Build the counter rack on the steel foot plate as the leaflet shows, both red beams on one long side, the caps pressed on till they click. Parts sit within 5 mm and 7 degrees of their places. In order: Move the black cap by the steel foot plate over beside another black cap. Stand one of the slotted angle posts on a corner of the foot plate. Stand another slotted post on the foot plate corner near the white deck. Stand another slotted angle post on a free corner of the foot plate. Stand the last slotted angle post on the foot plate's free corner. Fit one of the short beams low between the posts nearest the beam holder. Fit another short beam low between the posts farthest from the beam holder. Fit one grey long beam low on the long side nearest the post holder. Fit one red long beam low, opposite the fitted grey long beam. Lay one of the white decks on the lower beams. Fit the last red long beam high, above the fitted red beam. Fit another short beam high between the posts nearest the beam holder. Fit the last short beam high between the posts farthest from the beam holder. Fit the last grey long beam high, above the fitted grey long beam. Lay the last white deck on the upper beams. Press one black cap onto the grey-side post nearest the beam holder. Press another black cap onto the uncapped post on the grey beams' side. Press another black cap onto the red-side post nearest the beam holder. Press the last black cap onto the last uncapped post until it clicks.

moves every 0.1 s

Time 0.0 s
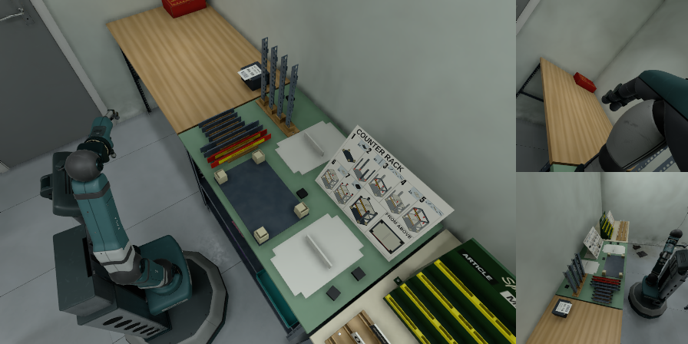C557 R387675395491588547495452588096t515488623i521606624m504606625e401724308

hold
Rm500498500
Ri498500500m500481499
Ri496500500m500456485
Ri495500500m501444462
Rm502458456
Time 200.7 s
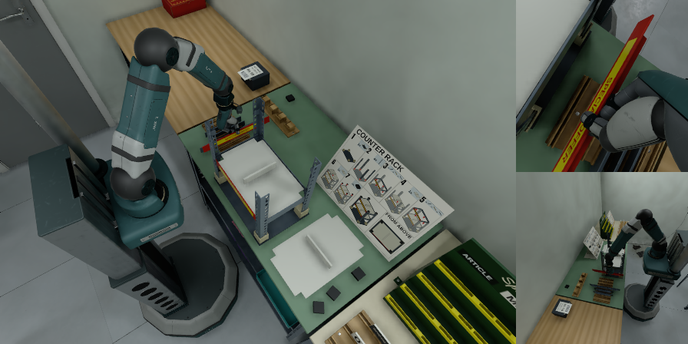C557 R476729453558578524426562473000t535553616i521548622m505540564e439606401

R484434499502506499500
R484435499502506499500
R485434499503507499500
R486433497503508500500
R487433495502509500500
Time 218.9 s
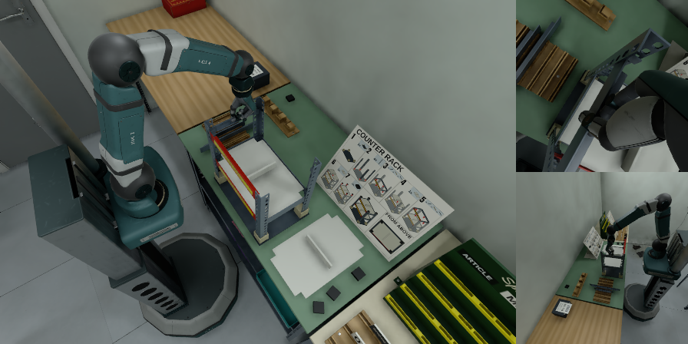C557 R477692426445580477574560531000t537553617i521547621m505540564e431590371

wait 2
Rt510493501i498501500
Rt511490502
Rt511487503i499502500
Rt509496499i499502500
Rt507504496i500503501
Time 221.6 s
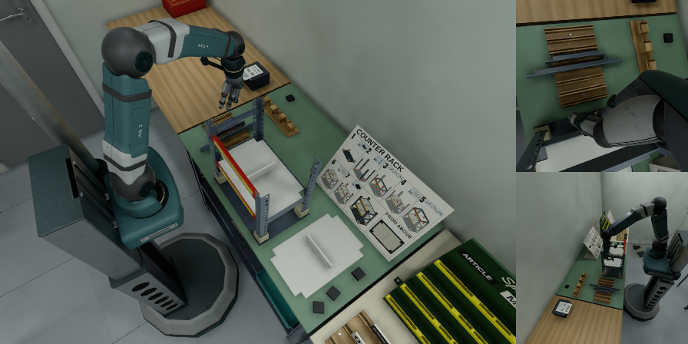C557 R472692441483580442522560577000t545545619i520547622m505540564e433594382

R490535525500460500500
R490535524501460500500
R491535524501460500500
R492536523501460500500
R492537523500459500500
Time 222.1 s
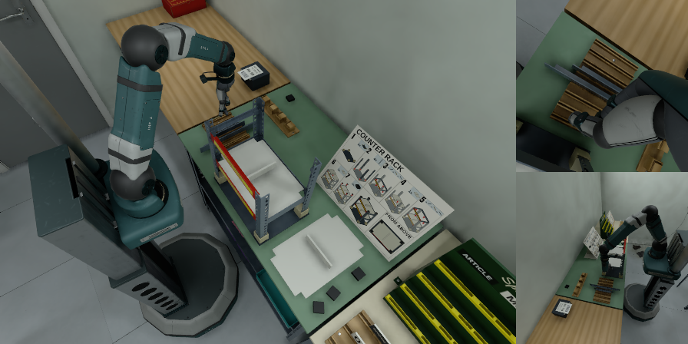C557 R468711454526580446465560572000t545545619i520547622m505540564e435602398

R492537523500459500500
R492537523501460500500
R493537522501460500500
R493537521501460500500
R493538522501460500500
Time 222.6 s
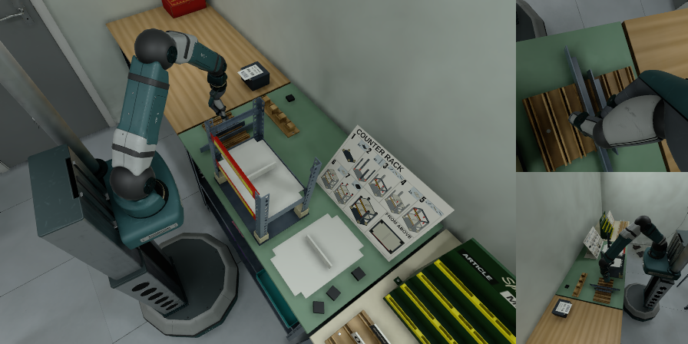C557 R465731467556580477426560530000t545545619i520547622m505540564e435613412

R493538522500459500500
R494537522500460500500
R495535521501464500500
R495531518501468500500
R497521513500477500500
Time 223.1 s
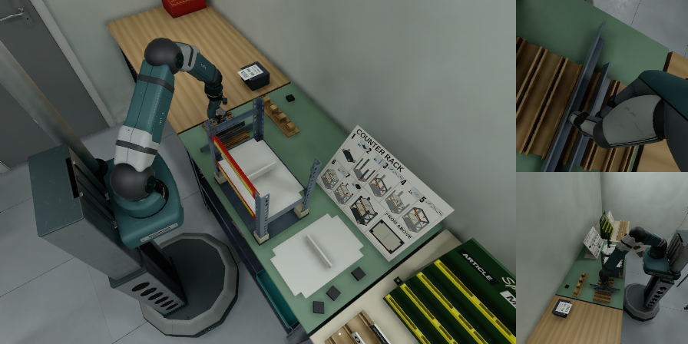C557 R462750480558580517423560477000t545545619i520547622m505540564e435627423

R498513508500485500500
R499506503
R500502501501498500500
R500499500
hold
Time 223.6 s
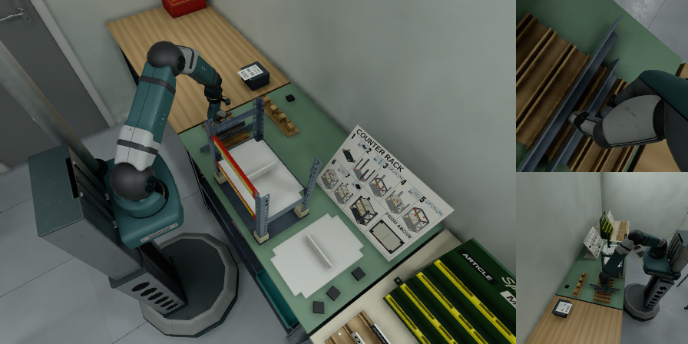C557 R461753483555580525427560467000t545545619i520547622m505540564e435630424

R500499500500500500500t498510496
Rt499510496
hold
hold
hold
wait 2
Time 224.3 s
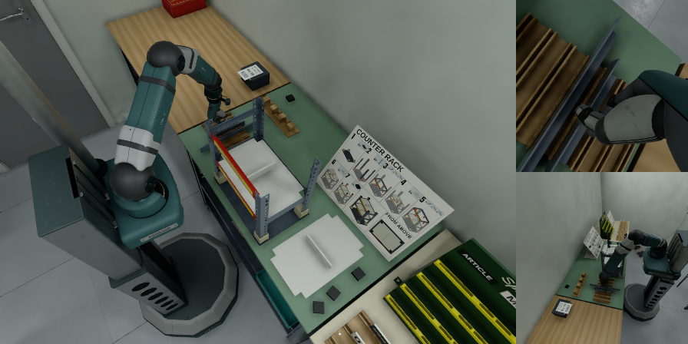C557 R461753483555580525427560467000t544555615i520547622m505540564e435629424

hold
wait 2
R500503500
R500507500
R500513500
R499517500
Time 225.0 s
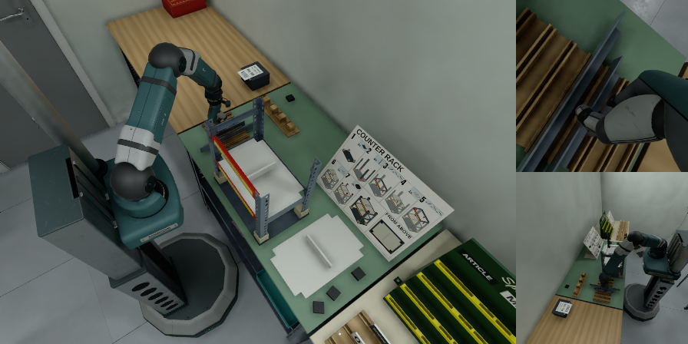C557 R461757483555580525427560467000t544555615i520547622m505540564e435631425

R499517500
R500515500
R500511499
R501507499
R501504499
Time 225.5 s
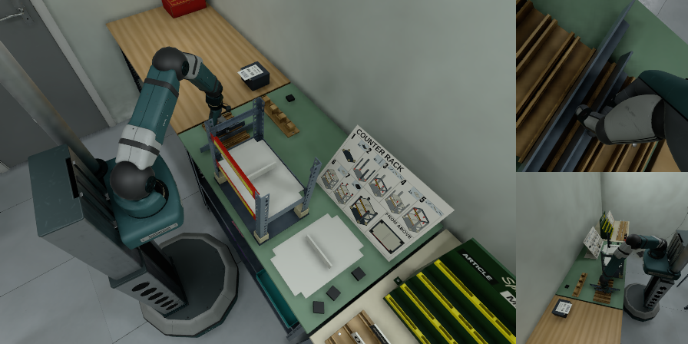C557 R461763483555580525427560467000t544555615i520547621m505540564e435636428

hold
R500500499
Ri501502500
hold
R500500500i502503501
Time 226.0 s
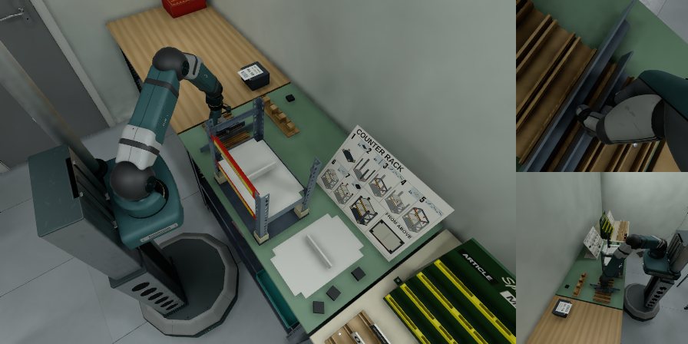C557 R461763482555580525427560467000t544555615i521547620m505540564e436636428

Ri501504501
Rt484500502i500504502
Rt483500502i499504502
Rt483501501i498502502
Rt481503499i498501502
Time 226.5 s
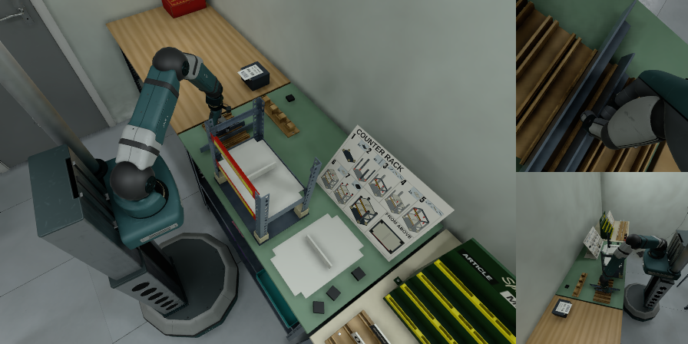C557 R461763482555580525427560467000t535554617i520547621m505540564e436636428

Rt481502499
Rt481502498i501502501
Rt482503497
Rt482504498
Rt485504499
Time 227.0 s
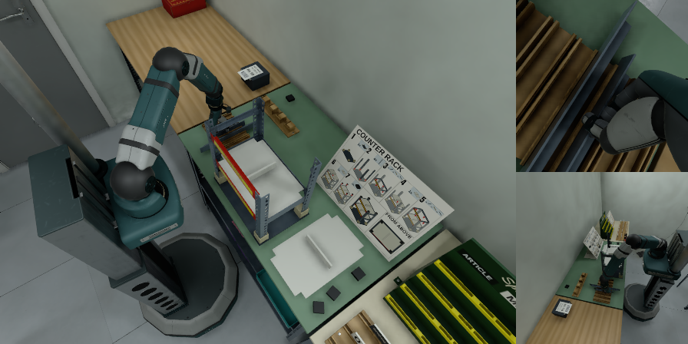C557 R461763482555580525427560467000t533553617i520547621m505540564e436636428

hold
hold
R500494500
R501487499
R501477499
R501469500500501500500
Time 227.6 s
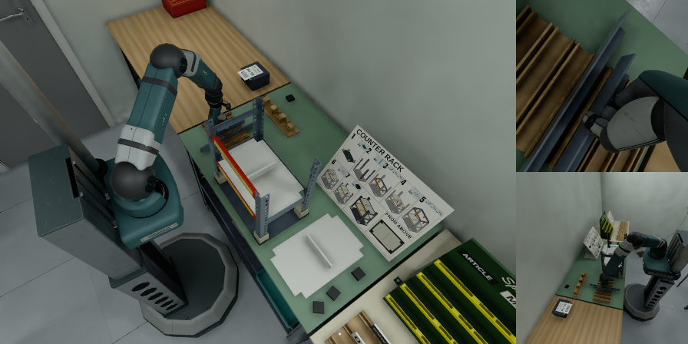C557 R462757482555580525427560467000t533554617i520548622m505540564e435632426

R501470498500505500500
R501473497500510500500
R503472495499519500500
R505468493500529500500
R507464491500538500500
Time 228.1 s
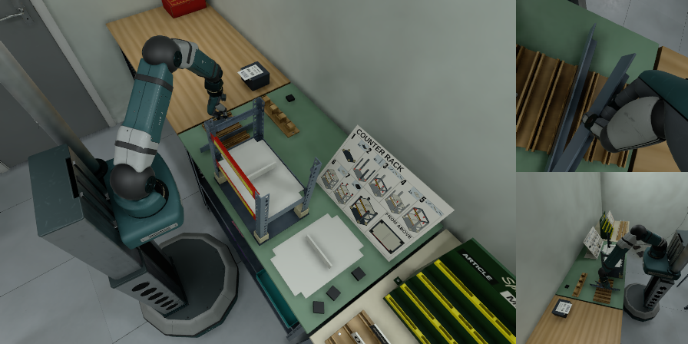C557 R463741478560580506421560493000t533554617i520548622m505540564e434623420

R508461489500543500500
R509460489500545500500
R509461488500546500500
R510462488500546500500
R511462487500546500500
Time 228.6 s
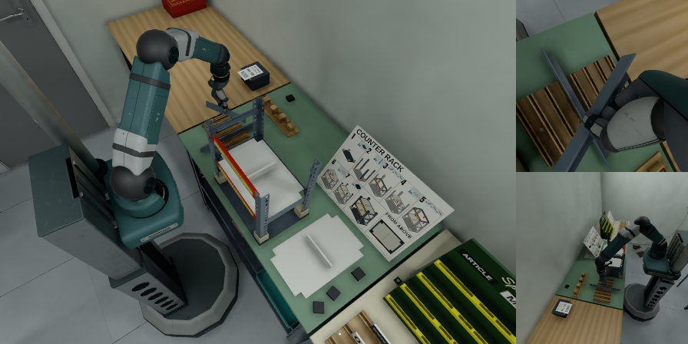C557 R468721471545580460441560554000t533554617i520548622m505540564e436613411

R512462486500546500500
R512461485500547500500
R512460484500546501500
R513460482500546501500
R514459480500546500500
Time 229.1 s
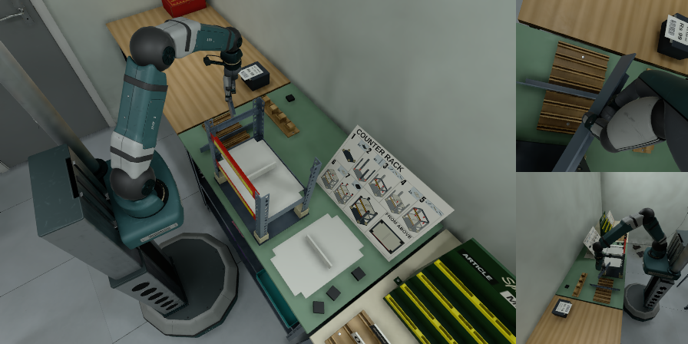C557 R473700462500580440501560580000t533554617i520548622m505540564e438605400

R515459479500546500500
R515457477500546500500
R516457475500546500500
R516457472500545500500
R517460470500545501500
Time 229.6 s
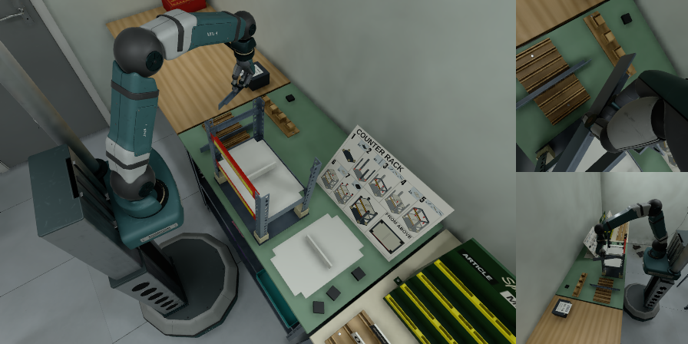C557 R480678449456581461560559554000t533554617i520548622m505540564e436596385

R517466468500545501500
R518473466500546500500
R518481464500546500500
R518488463500546501500
R518496463500546501500
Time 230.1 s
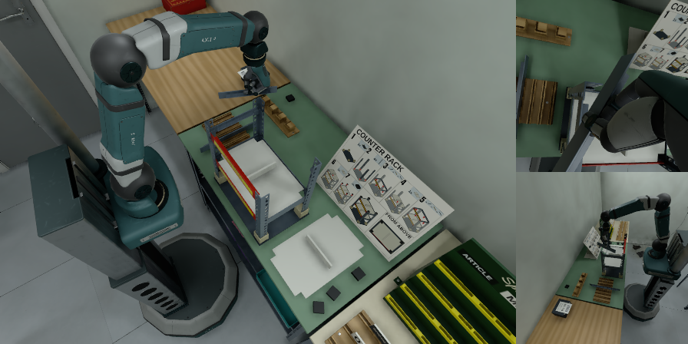C557 R489667433441580507580560492000t533554617i520548622m505540564e432591371

R517502462500545500500
R517507461500545500500
R516510461500546500500
R515512461500546501500
R514512462500545501500
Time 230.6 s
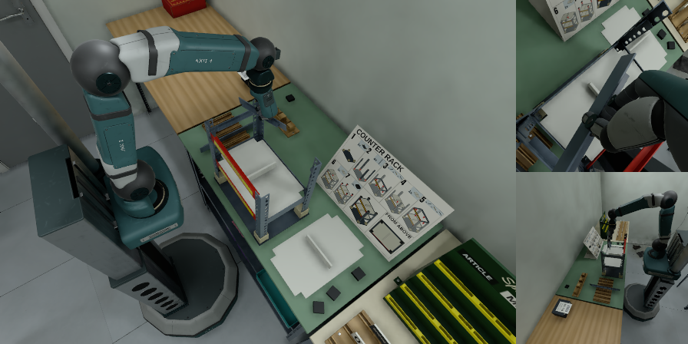C557 R498671414465580549547560436000t533554617i520548622m505540564e427588362

R514511462500545501500
R513511463500546500500
R512510464500546500500
R512510464500546500500
R512509465500545500500
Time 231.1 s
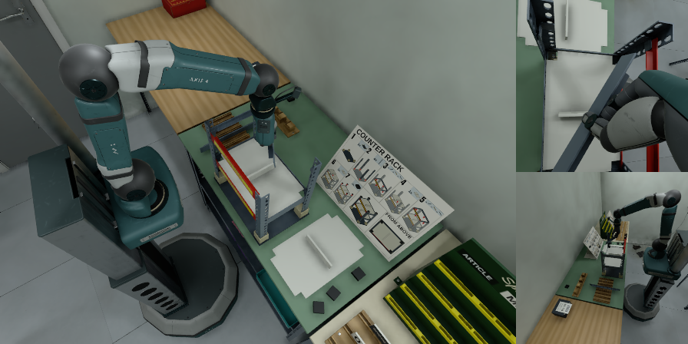C557 R507676396513580559484560422000t533554617i520548622m505540564e424587358

R512509465500546500500
R512509466500546500500
R511508468500544501500
R510506473500539501500
R509505477500533500500
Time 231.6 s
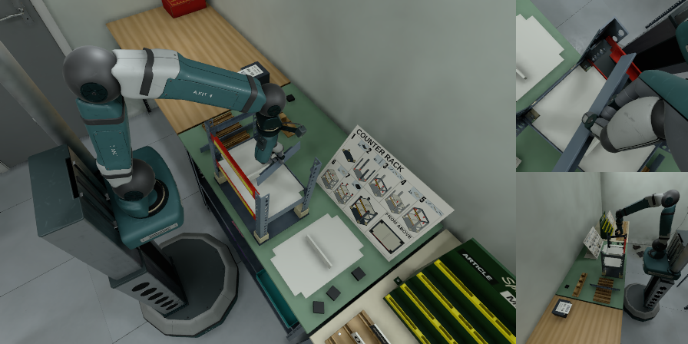C557 R515680378550580534434560455000t533554617i520548622m505540564e426588357

R507504484500524500500
R504502490500514500500
R502500496500507500500
hold
hold
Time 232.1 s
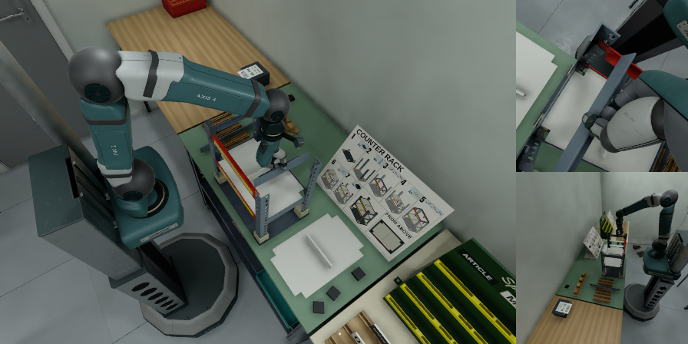C557 R517681374555580523426560469000t533554617i520548622m505540564e427588357

R499500500
R500500499
R502501496500499500500t491502500
R505502493
R508504487500499500500
R511506482500499500500
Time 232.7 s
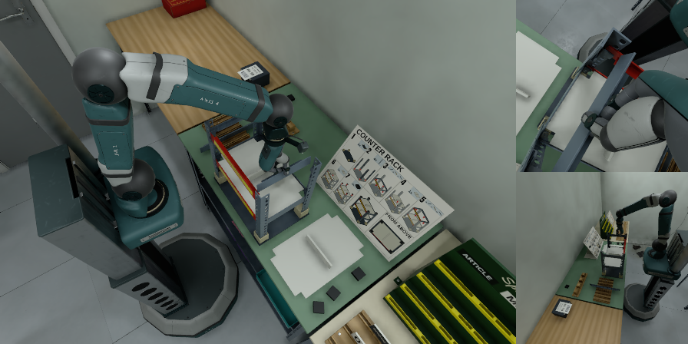C557 R519683370555580524427560468000t534554617i520548622m505540564e429588357

R511506482500499500500
R510504486
R506504490
R504505492
R503507495
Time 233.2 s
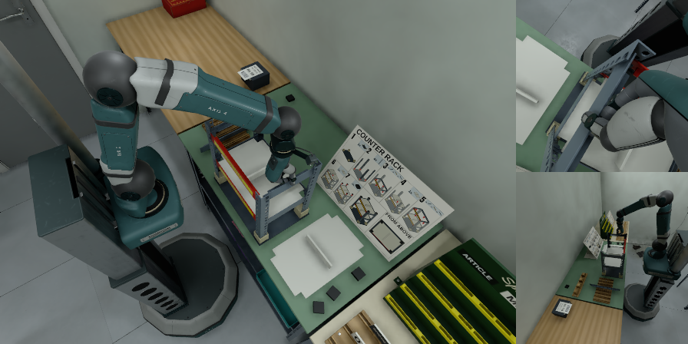C557 R523686364555580525427560467000t534554617i520548622m505540564e434589356

R502509497
R502510496
R503509495
R502509495
R501509497
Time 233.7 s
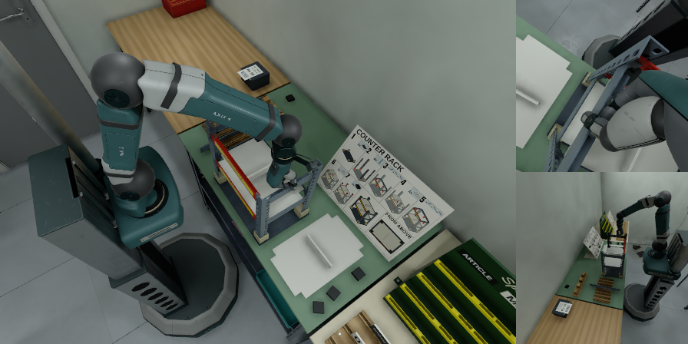C557 R524691363555580525427560467000t534554617i520547621m505540564e437590356

R500507500
R500504502t493501500
R499502503
R498501503
Rt493502500
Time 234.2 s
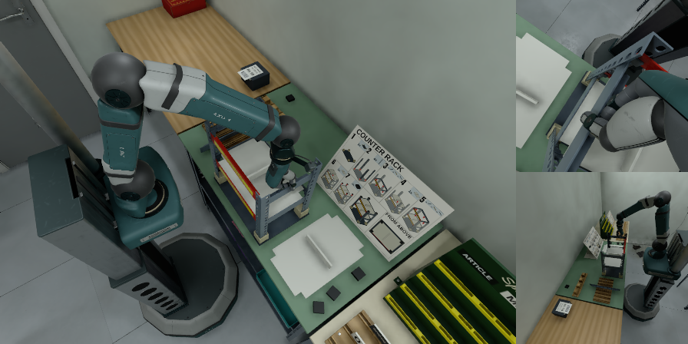C557 R524692364555580525427560467000t535553617i520547621m505540564e437590356

hold
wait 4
Rt510493502i501500500
Rt511490503
Rt511487503i502501499
Rt509495499
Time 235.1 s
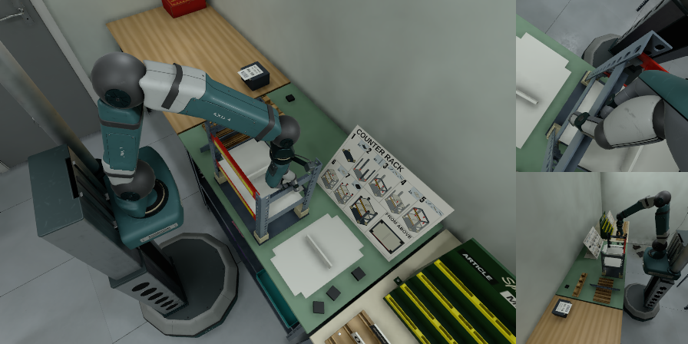C557 R523692364555580525427560467000t546543620i521546620m505540564e437590356

Rt508503496i501503500
Rt505507496i500504502
Rt502506497i499504503
R500501500t499504499i498501502
Ri498500501
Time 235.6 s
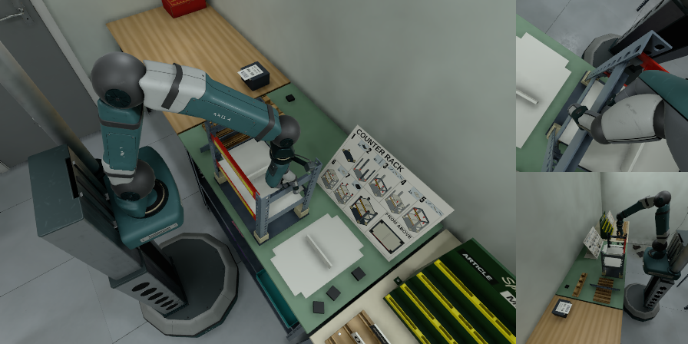C557 R523692364555580525427560467000t551549615i520547621m505540564e437590356

Ri498501502
Ri500502502
Ri502504502
Ri502505501
Ri503507501
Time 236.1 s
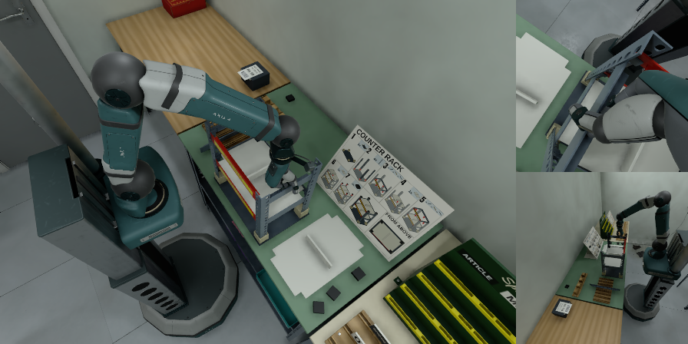C557 R523692364555580525427560467000t551550616i521546621m505540564e437590356

R501499500t500500499i503507501
R500493501i503507501
R499486501500499500500i501506502
R498481502500497500500t500501499i499502501
R496479504500494500500i497495500
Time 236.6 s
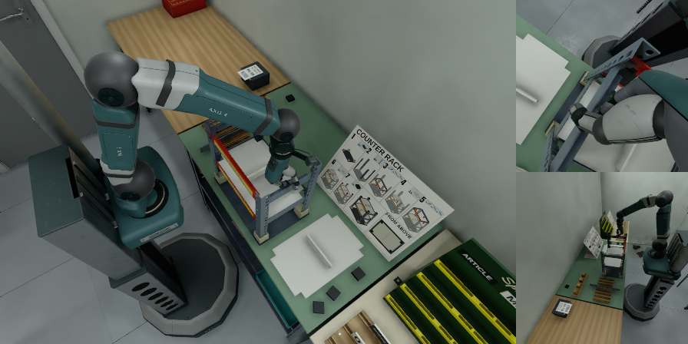C557 R523686365554580526428560465000t551550614i522553623m505540564e434589356

R492484510500485500500t498499502
R488490516500476500500t496497503i499495499
R484494520500467500500t495497504
R482496523500462500500t496497502
R480498525500459500500t498498502
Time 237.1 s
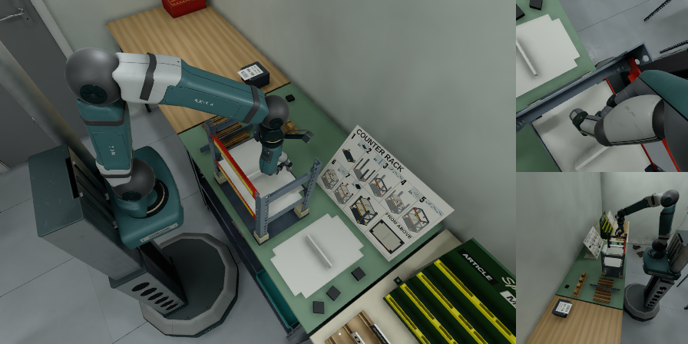C557 R514682375534580550456560434000t546547618i521548622m505540564e427588356

R481498526500459500500t499498501
R481499526500459500500t500498501
R482499526500459500500
R482500527500458501500
R482500528500458501500
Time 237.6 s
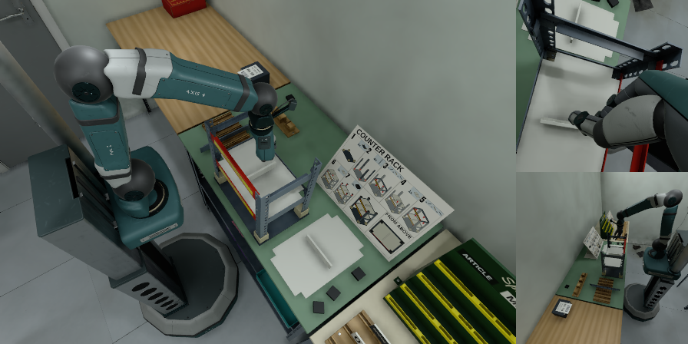C557 R502681390490580559513560421000t546545619i521548622m505540564e422587356

R482500529500459500500
R481500530500459500500
R481500530500459500500
R481500531500459500500
R480500532500459500500
